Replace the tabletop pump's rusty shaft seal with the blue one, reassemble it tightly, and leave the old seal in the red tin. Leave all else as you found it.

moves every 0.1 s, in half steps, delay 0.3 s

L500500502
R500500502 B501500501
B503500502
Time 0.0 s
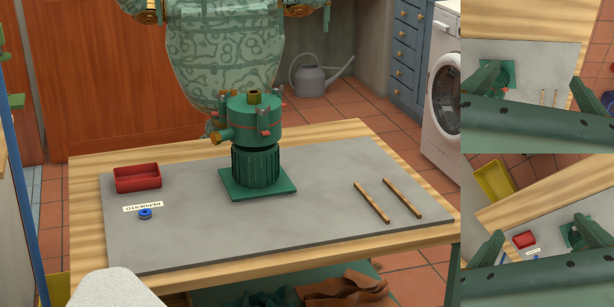C527 R465618685500600499600500503110e398576710 L548624675500600499600500504110e604585718

B506500503
B509500505
B512499508
B515499510
L500498500 B517499511
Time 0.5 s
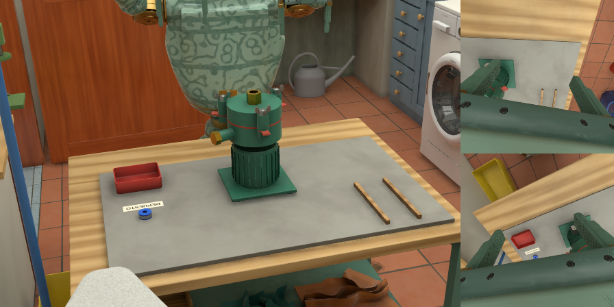C527 R465618684500600499600500503110e398576708 L549624674500600499600500504110e604585717

B520500512
B522500513
B523499514
B524499515
R498498502 B525499515
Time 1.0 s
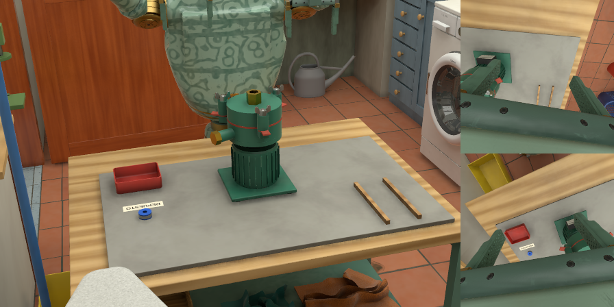C527 R470618672500600499600500508110e402576692 L554624666500600499600500509110e607585712

B526499515
B526499516
B525500516
B525500515
B524499515
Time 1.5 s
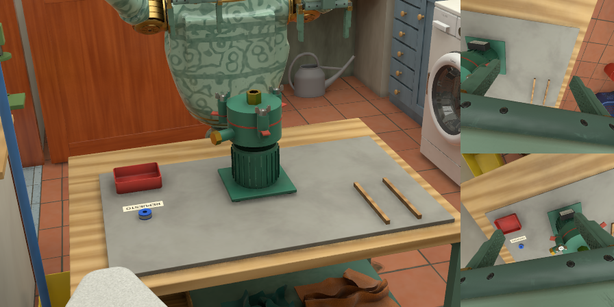C527 R477618657500600500599500514110e407576674 L561624656500600499599500515110e611585705

B523499514
B521499513
B519499512
B517499510
B514500509
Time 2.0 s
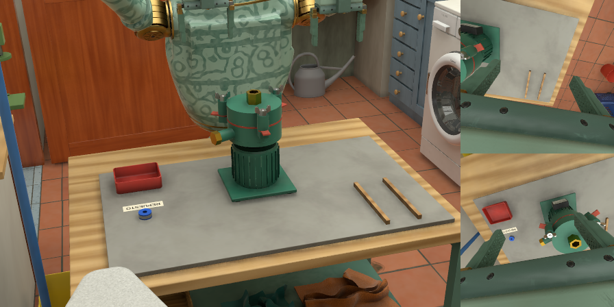C527 R484618643500600500598500519110e414576656 L568624647500600499598500520110e616585699

B512500507
B509500505
B506500503
hold
hold
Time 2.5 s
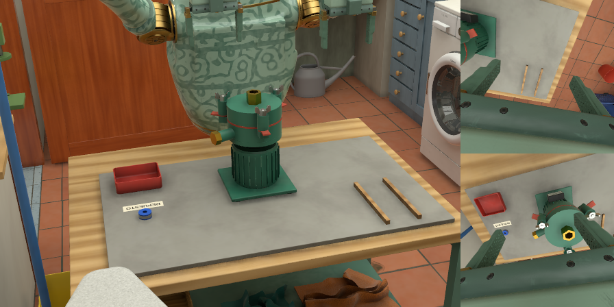C527 R488618636500600500598500522110e418576648 L572624643500600499597500523110e618585696

hold
R501502494500546500500 L492504500500548500500
R503506486500590500460 L484510497500596500460
R501508484500608500460 L481512494500612500460
R501508486500610500460 L481510494500614502460
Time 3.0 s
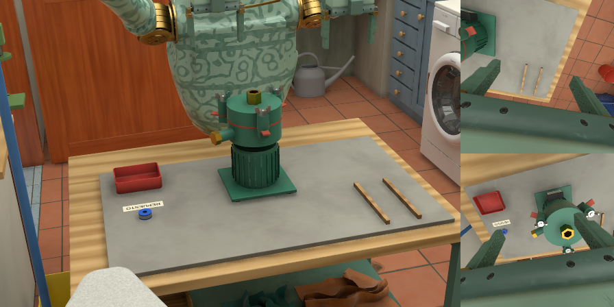C527 R489618635500600499598500518110e418576646 L572624642500600499598500519110e619585695

R503508488500608500477 L480510496500614502484
R503508486500608502500 L480512496500614500500
R503508486500610502500 L480512496500614500500e491524476
R503508488498610500500 L480510496500614500500e492516482
R503510488498610500500 L482510498500616500500e490518479
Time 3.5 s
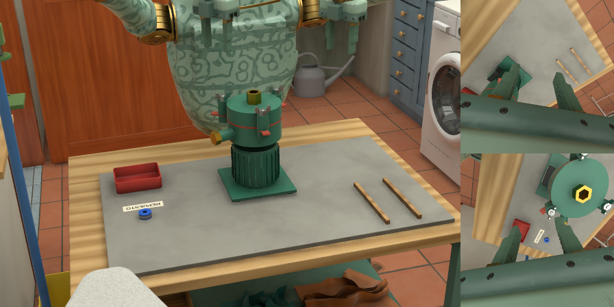C527 R490620631500600500561500421054e420578644 L567627640500600500557500418054e618597685

R501510488500608500500 L482510496500614500500e488522479
R503510488500610500500 L481510494500614502500e487508485
R503512488500608500500 L480512496500612502500e493492494
R502512490498608500500 L482510498498612502500e493488496
R502512490498610500500 L482510496498614500500e493494494
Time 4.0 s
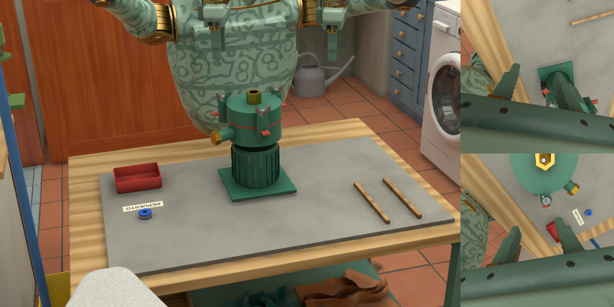C527 R490623627500600500463500407054e421581642 L562631638500600500455500411054e615601680

R502512490500610502500 L483510494500616500500e490502488
R500514490500608500500e505506495 L481510494500614502500e489512485
R502514492500610500500e501520488 L480510496500616502500e489516483
R501514494500610500500 L482510498498614502500e487510485
R501516494500610500500 L480512496500614502500e489514485
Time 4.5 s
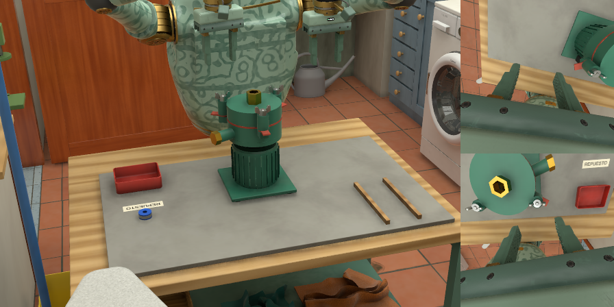C527 R491627624500600500402500482054e421584639 L557634637500600500400500496054e612600678

R501516494500608502500 L483512494500608500500e485516482
R501514496500610502500 L482510496500578500500e488510487
R500516498500608500500 L482510498500544502500e490500492
R498520498500598500500 L488506499500518502500e493500494
R498524498500580500500 L496500499
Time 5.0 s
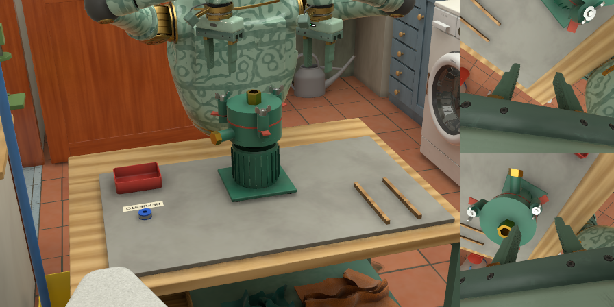C527 R491631622500600500433500575054e422590636 L552637635500600500439500579054e609604674

R500526500500546500500
R502522502500516500500
R500512502
hold
hold
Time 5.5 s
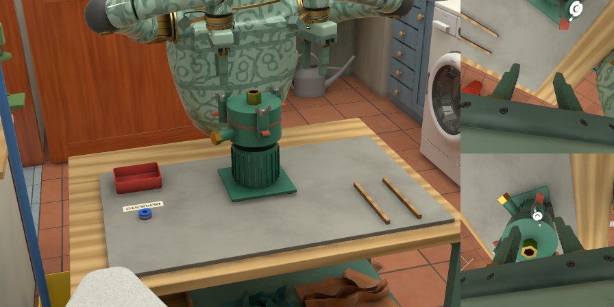C527 R491638622500600500486500599054e421597634 L551638635500600500446500584054e608604673

hold
R500530502500536502500
R500556502500566502500
R500554500498550500500
R500534500498518498460
R500514502500502500460
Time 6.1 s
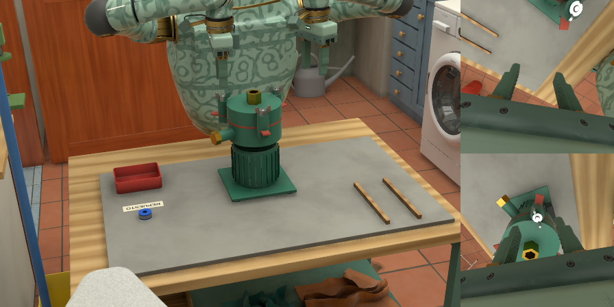C527 R491643622499600500503500600054e421601632 L551638635500600500446500584054e608604673

R502502502500498500460
R502500502500500500481
R500500500500492500500
R500500500500450500500
R500500500500406500500
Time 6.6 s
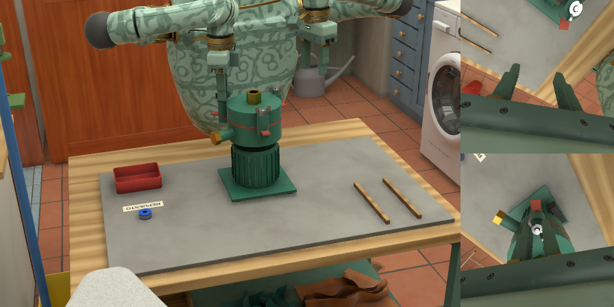C527 R491649622500600500518500598016e421605632 L551637635500600500446500584054e608604673

R500498500500386500500
R500498500500384500500
R500498500500384500500
R500498500500382500500
R500498500500382500500
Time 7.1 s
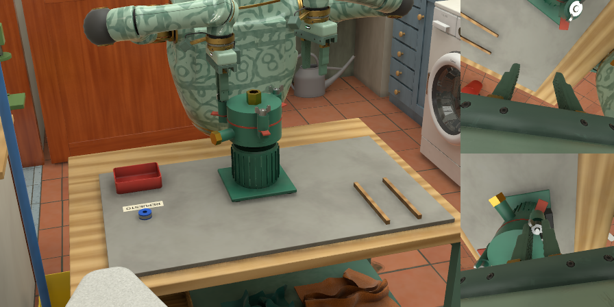C527 R491649622500600500451500587016e420601633 L551638635500600500446500584054e608604673

R500498502500384500500
R500498502502382500500
R500498502502380500500
R500498502500382500500
R500498500500382498500
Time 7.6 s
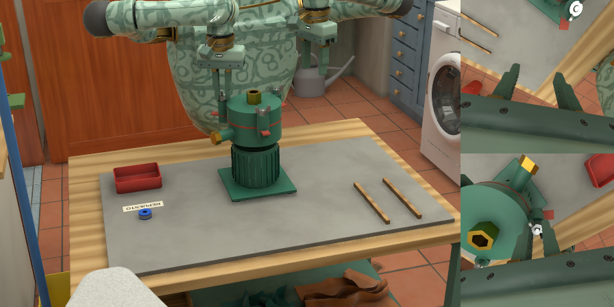C527 R491649622500600499400500497016e420597634 L551638635500600500446500584054e608604673

R500498500500382498500
R500498500500382500500
R500498500500382500500
R500498500500382500500
R500498500500382500500
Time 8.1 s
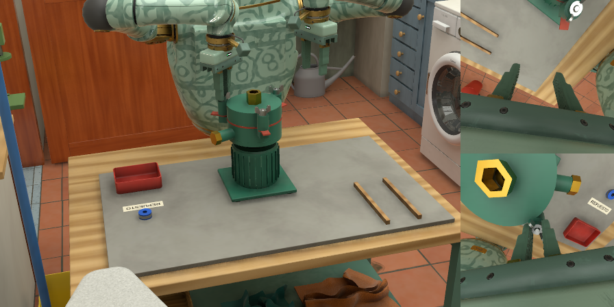C527 R491649622500600499458499409016e420594635 L551638635500600500446500584054e608604673

R500498500500382500500
R500498500502382500500
R500498500502382500500
R500498500500382500500
R500498500500382500500
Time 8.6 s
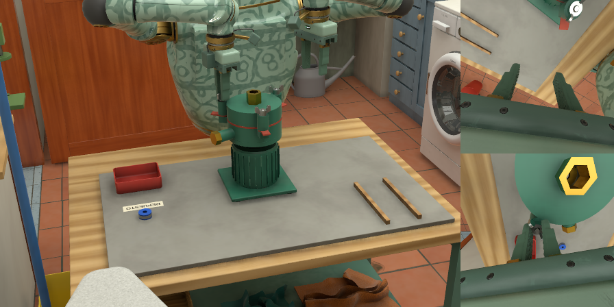C527 R491649622500600499562499422016e421591636 L551638635500600500446500584054e608604673

R500498500500382498500
R500498500500390498500
R500498500500422500500
R500498500500458500500
R500498500500484500500
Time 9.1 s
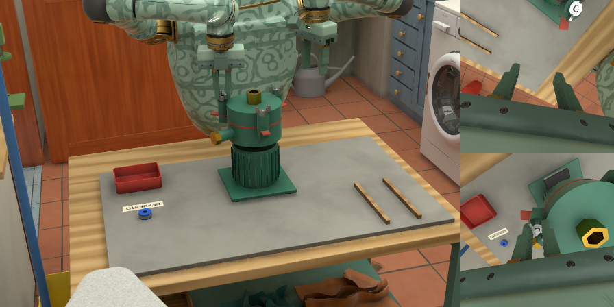C527 R491649622500600500598500520016e420589637 L551638635500600500446500584054e608604673

hold
R500498500500500500500
hold
R500498500500500500532
hold
hold
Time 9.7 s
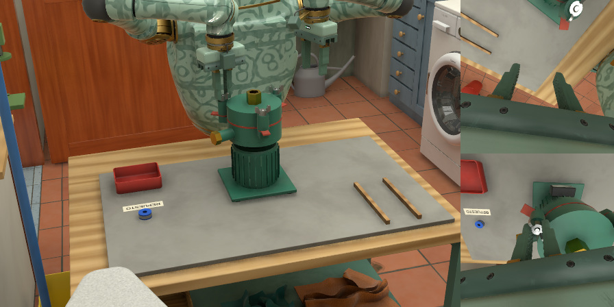C527 R491649622500600500588500547016e421589637 L551638635500600500446500584054e608604673

hold
R500500502500508500500
R500500502500550500500
R500500502500594500500
R500500500500616500500
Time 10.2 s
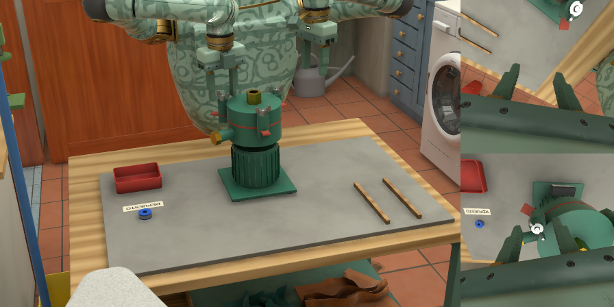C527 R491648622500600500589500546048e421589637 L551638635500600500446500584054e608604673

R500498500500620500500e500500500
R500498502500618500500
R500498502500620502500
R500500502500620502500
R500500500500618500500
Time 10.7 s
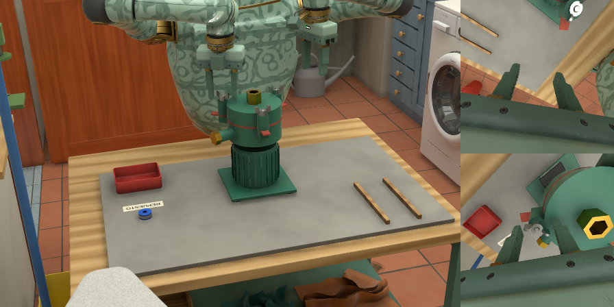C527 R491649622500600500591500459048e420590637 L551638635500600500446500584054e608604673

R500500500498618500500
R500498502498620500500
R500498502500620500500
R500500502500620500500
R500500500500620500500
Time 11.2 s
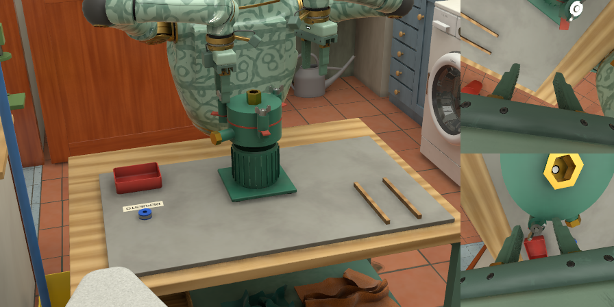C527 R491649622500600499503499400048e420593636 L551638635500600500446500584054e608604673

R500500502500620502500
R500498502500618502500
R500498502500620500500
R500500500500618500500
R500500502500620500500
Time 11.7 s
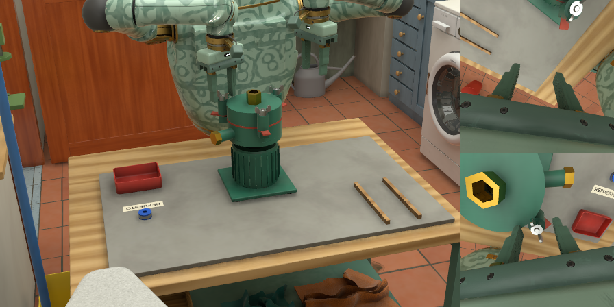C527 R491649622500600500411500454048e420596634 L551638635500600500446500584054e608604673

R500498502500620502500
R500500502500618502500
R502500500498620500500
R500500502500620500500
R500498502500618500500
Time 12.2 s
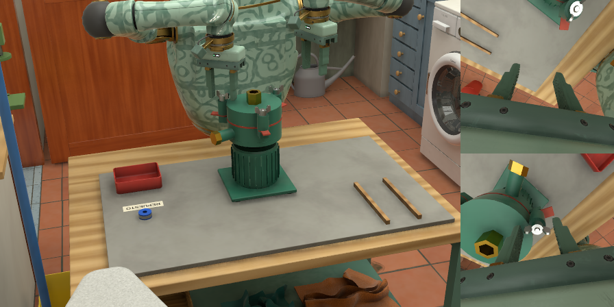C527 R491649622500600500420500559048e420600633 L551638635500600500446500584054e608604673

R500500500500614500500
R500500500500586500500
R500500502500552500460
R500498502500524500460
R500498502500506500460
